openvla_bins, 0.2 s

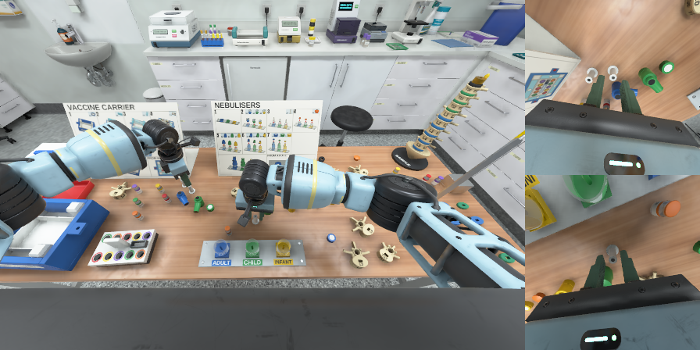R -24 140 597, -3 64 77, -99 -10 5, 28. L -286 18 657, 1 64 77, 52 66 -55, 29. Base. Head 0 50. Camera 592, 0 -64 -77

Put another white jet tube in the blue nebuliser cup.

128 128 128 128 128 128 24 128 128 128 128 128 128 67 128 128 128 128 128
